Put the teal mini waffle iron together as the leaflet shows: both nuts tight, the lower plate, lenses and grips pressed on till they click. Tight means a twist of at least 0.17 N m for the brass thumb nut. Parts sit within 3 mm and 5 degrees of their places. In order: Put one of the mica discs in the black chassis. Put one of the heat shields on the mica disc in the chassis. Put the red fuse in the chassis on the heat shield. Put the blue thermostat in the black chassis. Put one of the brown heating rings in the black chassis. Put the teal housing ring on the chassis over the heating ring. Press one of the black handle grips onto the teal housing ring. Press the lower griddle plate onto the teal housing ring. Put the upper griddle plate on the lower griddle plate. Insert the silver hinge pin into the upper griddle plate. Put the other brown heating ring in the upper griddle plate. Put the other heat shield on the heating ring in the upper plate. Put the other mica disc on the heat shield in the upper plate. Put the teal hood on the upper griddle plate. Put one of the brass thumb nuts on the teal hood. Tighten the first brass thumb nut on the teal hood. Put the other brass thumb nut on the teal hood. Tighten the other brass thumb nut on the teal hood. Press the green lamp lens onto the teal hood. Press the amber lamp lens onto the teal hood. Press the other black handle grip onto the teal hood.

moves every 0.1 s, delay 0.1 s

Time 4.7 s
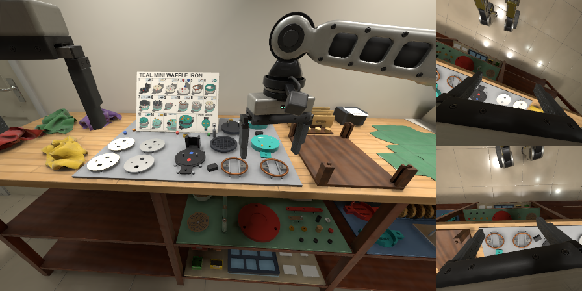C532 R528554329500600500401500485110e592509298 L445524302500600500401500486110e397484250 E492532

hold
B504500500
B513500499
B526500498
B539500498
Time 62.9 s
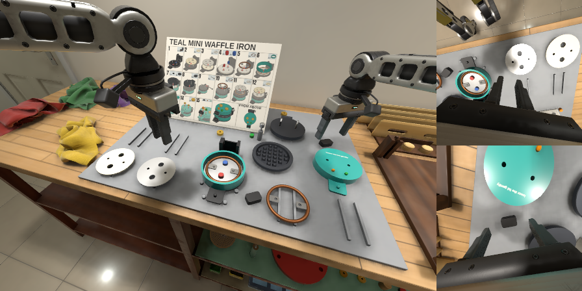C542 R592588362500600500402500479081e599520291 L467566331500600500424500565026e407502291 E501542

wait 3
R500502500500501500473
R500506500
R500511501500502499500
R499515501
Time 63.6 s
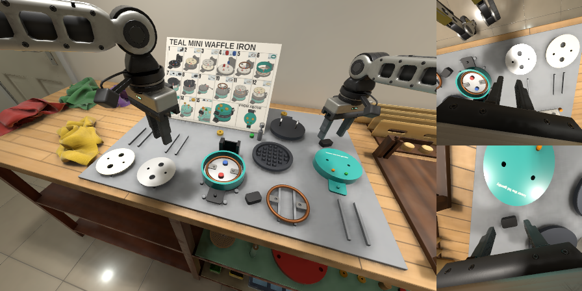C542 R592590362500600500402500480054e599522291 L467566331500600500424500565026e407502291 E501542

R499515500500501500500
R500513500
R501509500
R500505500
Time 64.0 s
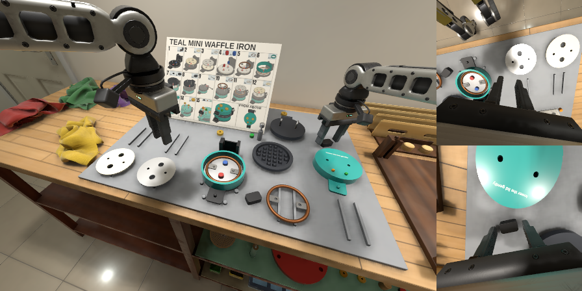C542 R592595362500600500402500481054e598524292 L467566331500600500424500565026e407502291 E501542

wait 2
R500500500
hold
R500500500500500500460
R500500500500500500460
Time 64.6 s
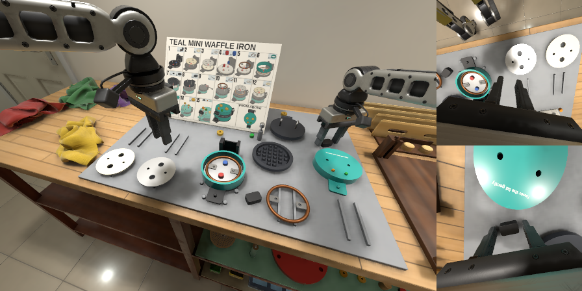C542 R592596362500600500402500481054e598525292 L467566331500600500424500565026e407502291 E501542

R500500500500500500460
R500500500500500500490
R500499500500500500490
R500496500500500500490
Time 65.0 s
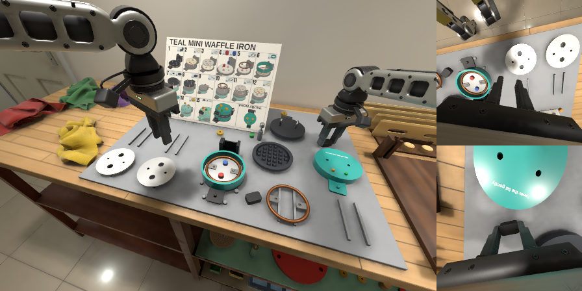C542 R592596362500600500402500481037e598525292 L467566331500600500424500565026e407502291 E501542

R498493500500499500500
R493489497500495500500
R487486493500489500500
R478484487500481500500
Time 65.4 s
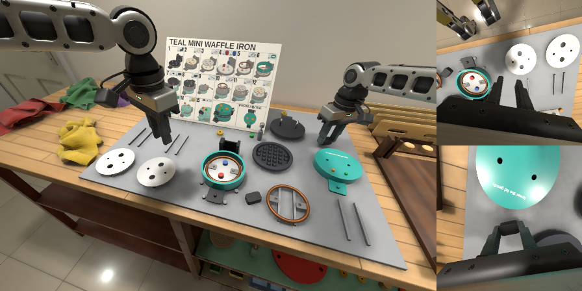C542 R589592361500600500404500473037e600522291 L467566331500600500424500565026e407502291 E501542

R468485482500474500500e507484492
R459487478500468500500e505484493
R455490476499464500500e503488494
R454492475499462500500e500492498
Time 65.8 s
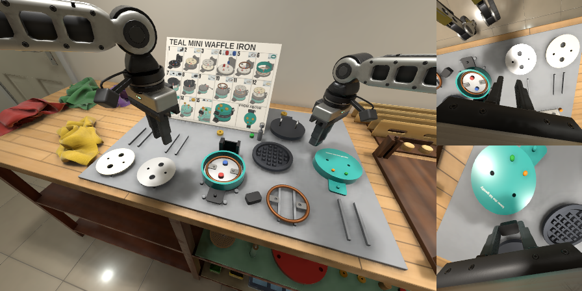C542 R573586352501600501425501433037e602516288 L467566331500600500424500565026e407502291 E501542

R452493474499461501500e497494501
R452493474500461501500e494493503
R453495474500461500500
R453496474500462500500
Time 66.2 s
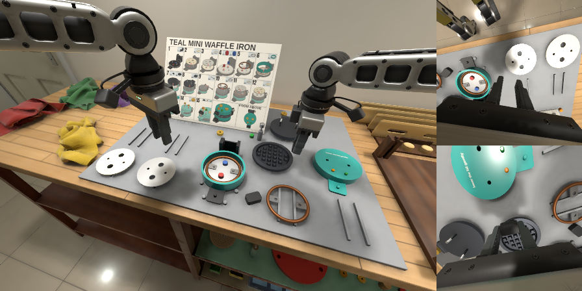C542 R552584340500600501475501403037e600513289 L467566331500600500424500565026e407502291 E501542

R452496474499462500500
R453496475499462501500e482495511
R453497475499462501500e479495512
R454497475500463500500e476496513
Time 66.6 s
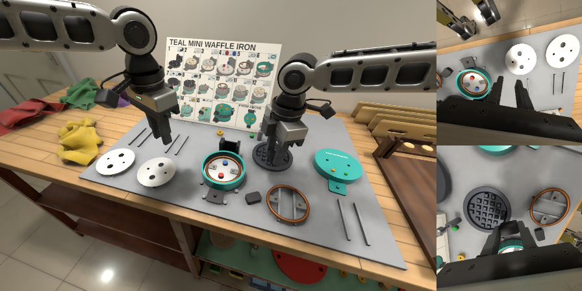C542 R534582331500600500525500403037e595512292 L467566331500600500424500565026e407502291 E501542

R455498475500464500500e474498513
R457499476500464501500e473499512
R458501477500465501500
R460502478500467500500
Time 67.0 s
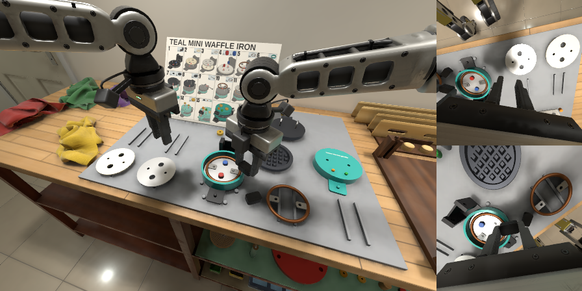C542 R513582319500600500576500435037e580511299 L467566331500600500424500565026e407502291 E501542

R462503480500470500500
R469504484500476501500
R478506488500482501500
R488506493500489500500
